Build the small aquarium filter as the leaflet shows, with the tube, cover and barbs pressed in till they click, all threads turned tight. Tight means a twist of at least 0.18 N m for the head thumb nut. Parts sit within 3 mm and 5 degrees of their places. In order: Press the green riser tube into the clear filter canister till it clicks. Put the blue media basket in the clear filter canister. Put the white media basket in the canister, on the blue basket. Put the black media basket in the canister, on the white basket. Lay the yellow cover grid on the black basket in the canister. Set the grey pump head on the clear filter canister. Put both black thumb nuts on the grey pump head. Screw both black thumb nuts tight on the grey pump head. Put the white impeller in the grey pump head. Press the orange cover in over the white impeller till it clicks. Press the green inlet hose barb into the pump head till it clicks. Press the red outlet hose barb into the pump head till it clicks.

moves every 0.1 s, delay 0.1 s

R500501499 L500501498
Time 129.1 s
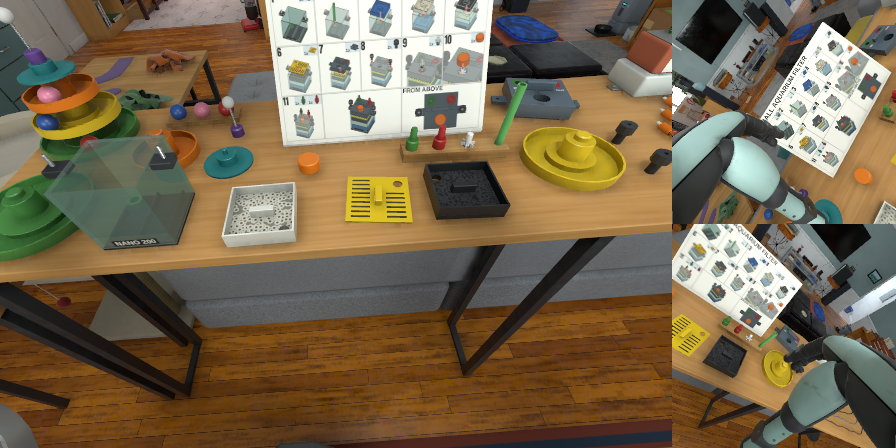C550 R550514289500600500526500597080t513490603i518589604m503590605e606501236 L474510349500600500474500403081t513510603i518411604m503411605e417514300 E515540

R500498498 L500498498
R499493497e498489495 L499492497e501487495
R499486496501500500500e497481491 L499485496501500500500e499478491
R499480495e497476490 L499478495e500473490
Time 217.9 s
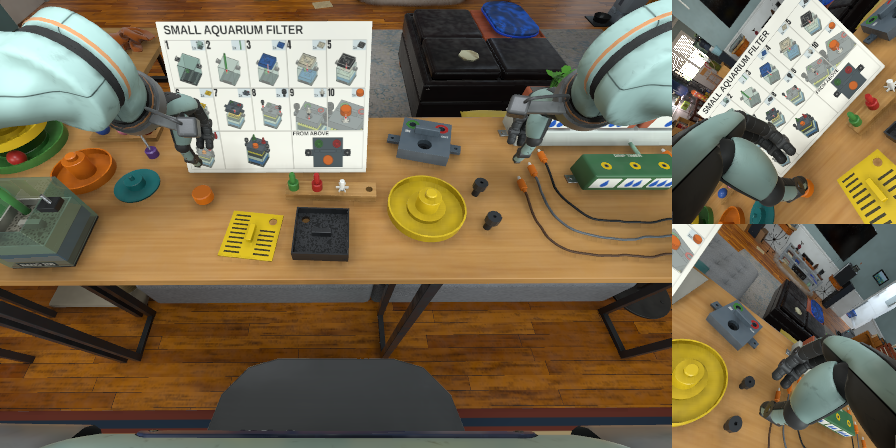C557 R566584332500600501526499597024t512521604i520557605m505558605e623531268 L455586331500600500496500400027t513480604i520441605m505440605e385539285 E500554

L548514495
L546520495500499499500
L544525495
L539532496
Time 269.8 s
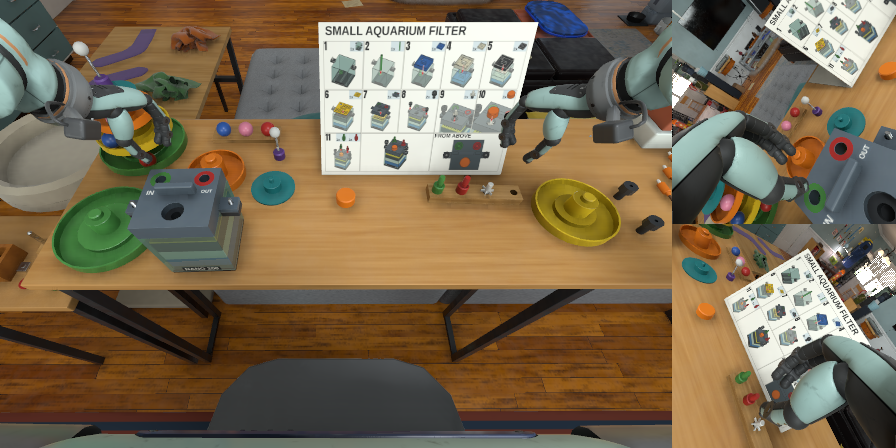C557 R567584332500600500455500589025t512520605i520558606m506558606e633534256 L433584331500600500471500404025t513479605i520442605m505442605e375535257 E500554

B502429499
B501428500
B501427499
B502427499
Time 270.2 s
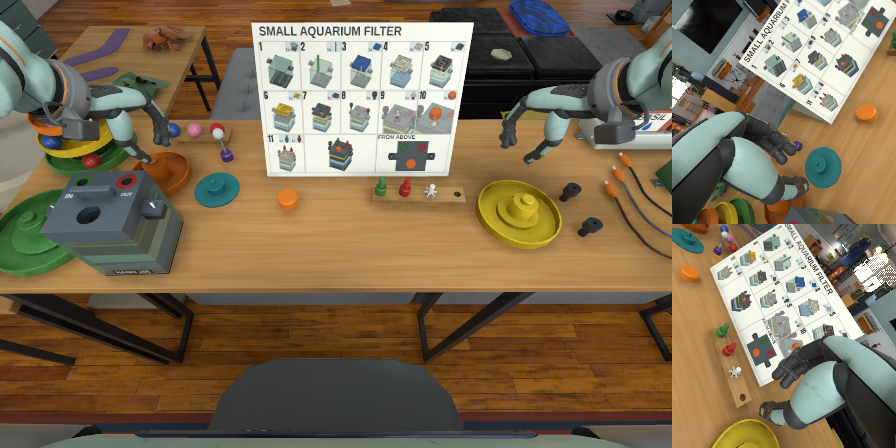C557 R567584331500600499455501589025t512520605i520558606m506558606e633534254 L433584331500600500471500404025t513479605i520442605m505442605e375534256 E500554

B502427499
B502427499
B502428499
B503430499
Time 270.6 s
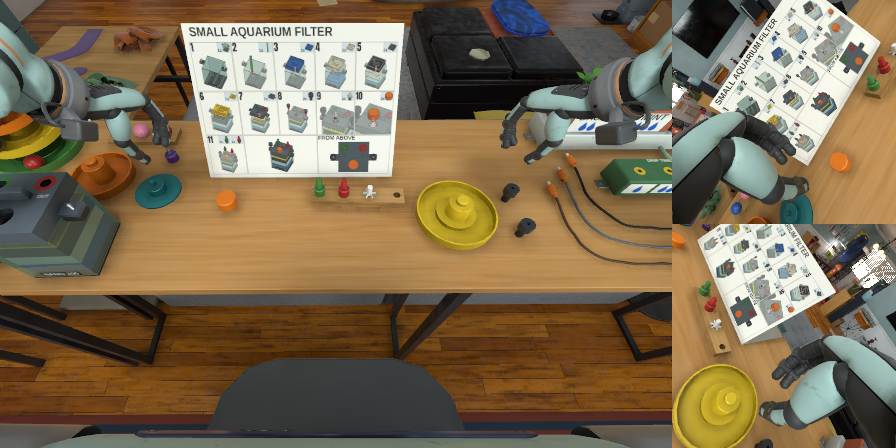C557 R567584330500600499455501589025t512520605i520558606m506558606e633534254 L433584330500600500471500404025t513479605i520442605m505442605e375534255 E500554

B502432499
B502434499
B502436499
B502438499
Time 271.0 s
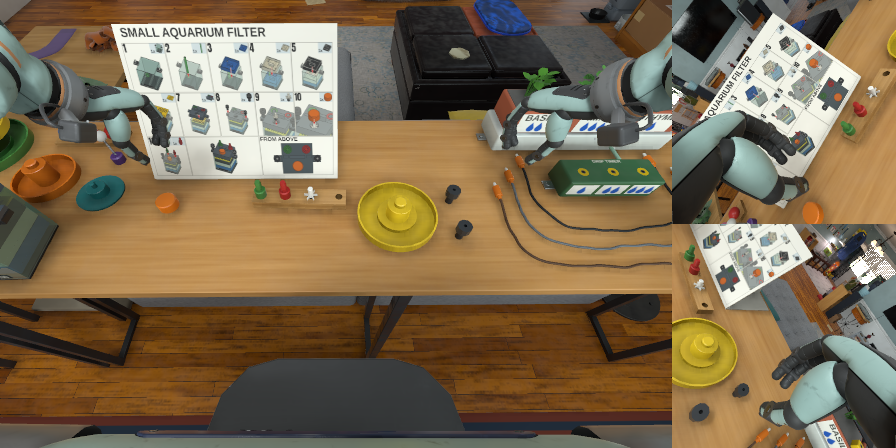C557 R567584330500600500455500589025t512520605i520558606m506558606e633533252 L433583329500600500471500404025t513479605i520442605m505442605e374534254 E500554

B502442500
B502445500
B502448499
B502452499
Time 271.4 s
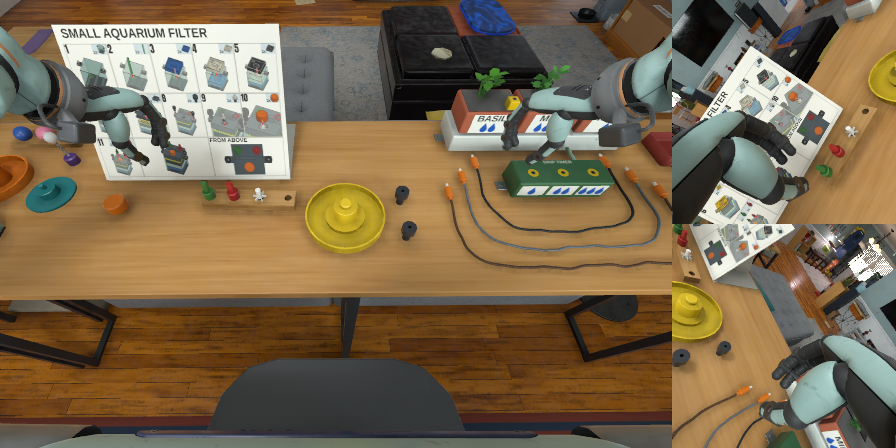C557 R567584329500600500455500589025t512520605i520558606m506558606e632533252 L433583329500600500471500404025t513479605i520442605m505442605e373534253 E500554

B502456499
B502461499
B502466500
B501470500
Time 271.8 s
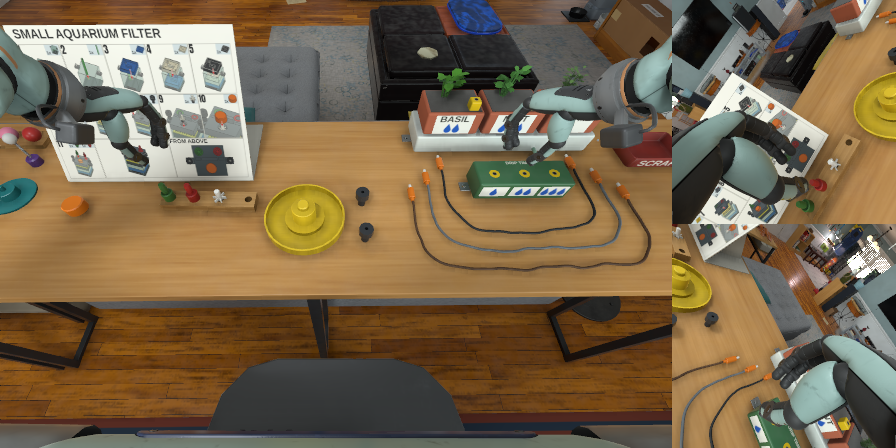C557 R567584329500600500455500589025t512520605i520558606m506558606e631533251 L433583328500600500471500404025t513479605i520442605m505442605e372533252 E500554

B501475500
B501480499
B501485499
B501490500
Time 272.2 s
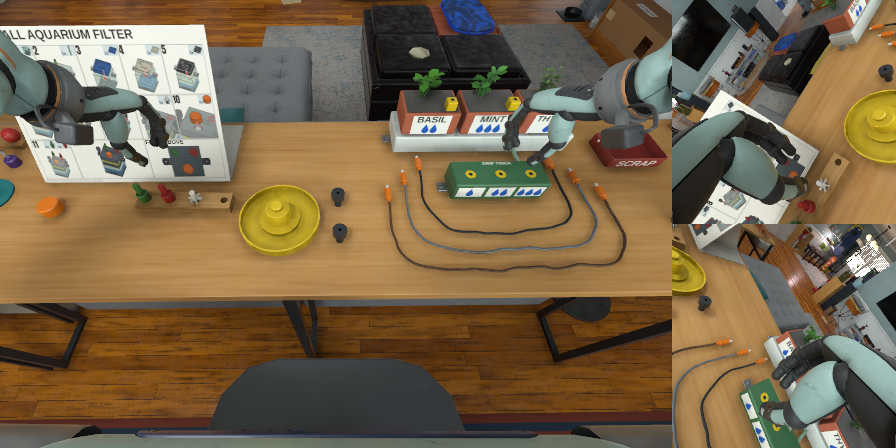C557 R566584328500600500455500589025t512520605i520558606m506558606e629533250 L433583328500600500471500404025t513479605i520442605m505442605e371533252 E500554

hold
hold
hold
hold
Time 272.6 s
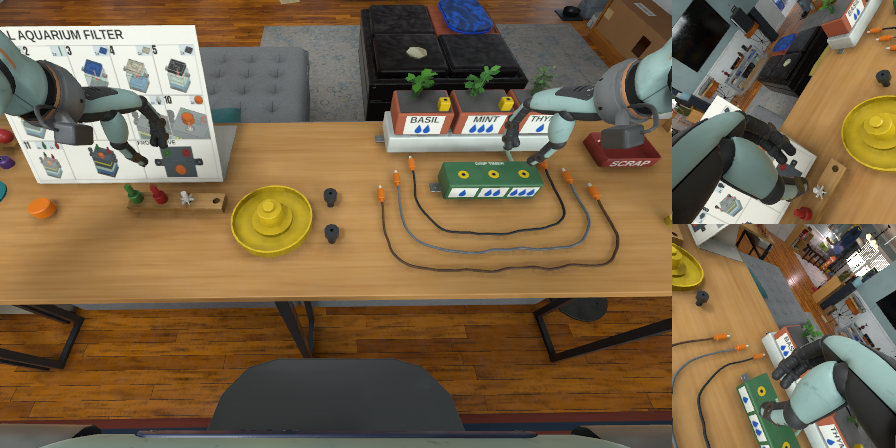C557 R567584328500600499455501589025t512520605i520558606m506558606e629533250 L433583328500600500471500404025t513479605i520442605m505442605e370533251 E500554

hold
hold
hold
hold
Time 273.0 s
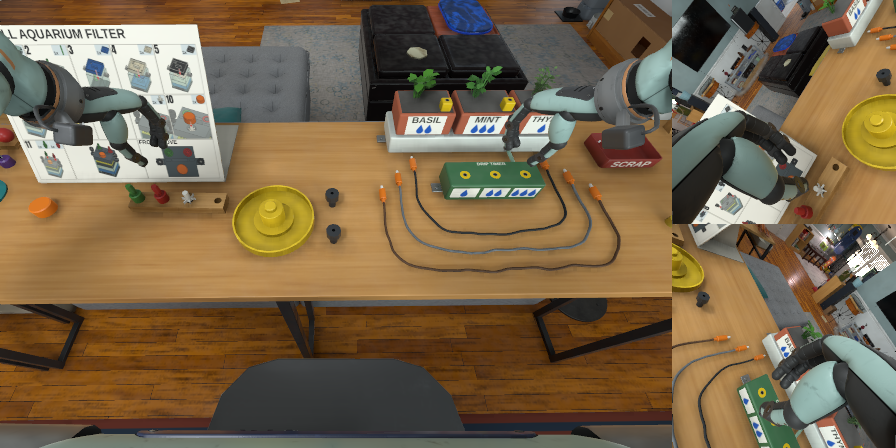C557 R567584328500600500455500589025t512520605i520558606m506558606e629532250 L433583328500600500471500404025t513479605i520442605m505442605e371533251 E500554

hold
R500501498 L513501497t500504500i500497500m500496500
L527501496t500509500i500491500m500491500
L539500496t500509500i500491500m500491500
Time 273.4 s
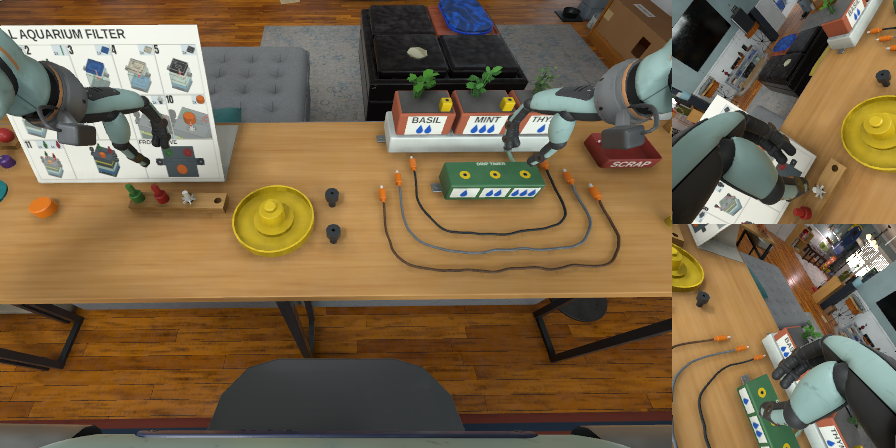C557 R567584328500600500455501589025t512520605i520558606m506558606e630533250 L437583328500600500471500404028t513481605i520440605m505440605e372534256 E500554

R502501498 L548501495
L552503495
L554504494
L554507494
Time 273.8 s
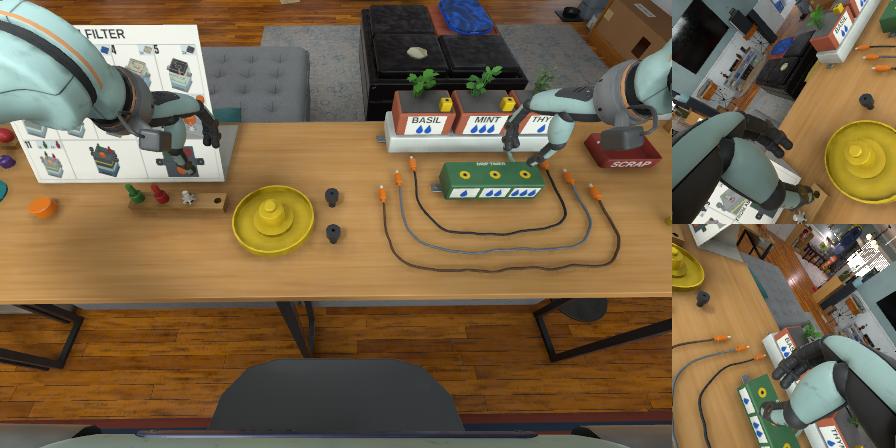C557 R566584328500600500455501589025t512520605i520558606m506558606e629533250 L457584326499600500471500404043t513488605i520433605m505432605e382537276 E500554

L553510494
L552515494500501500500
L550521494
L546528494
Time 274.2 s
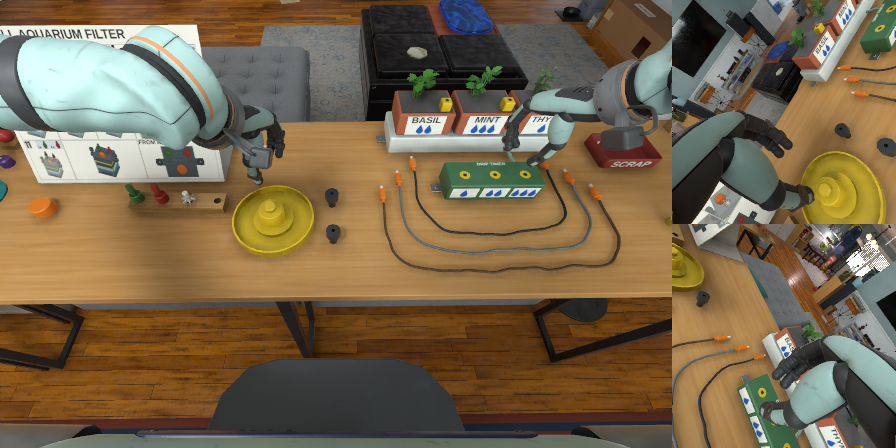C557 R566584328500600500455501589025t512520605i520558606m506558606e629533250 L480590325499600500470500405044t513489605i520433605m505432605e401540294 E500554

L540535494
L531541495
L522544496
L512541496
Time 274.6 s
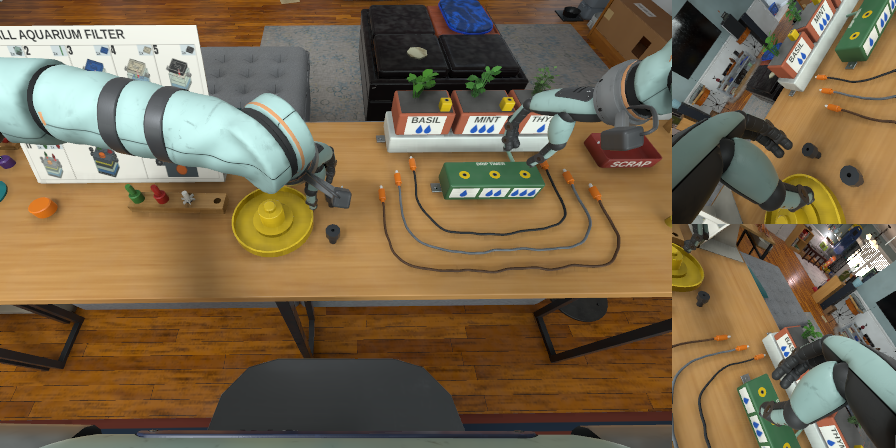C557 R566584328500600500455501589025t512520605i520558606m506558606e629533250 L495605324499600500470500405044t513489605i520433605m505432605e416552302 E500554

L506536497
L502528497
L500520497
L500511497
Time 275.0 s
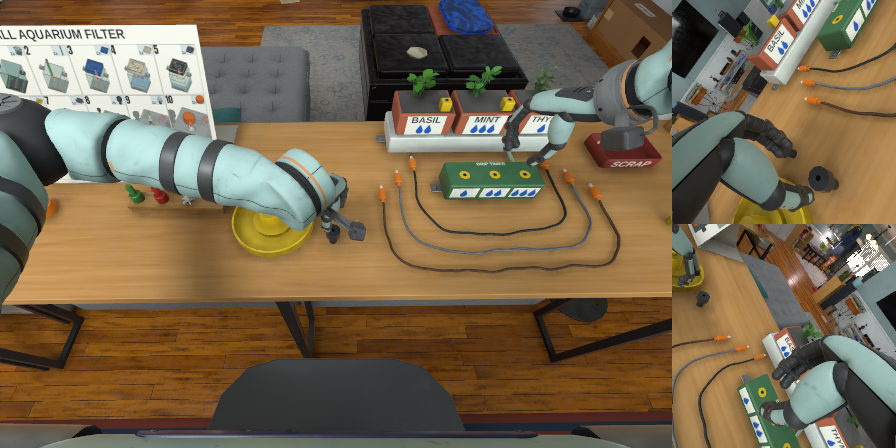C557 R566584328500600500455501589025t512520605i520558606m506558606e629533250 L498619323499600500470500405044t513489605i520433605m505432605e418562301 E500554

hold
hold
L501500498
L501502498
L501508498500500499500
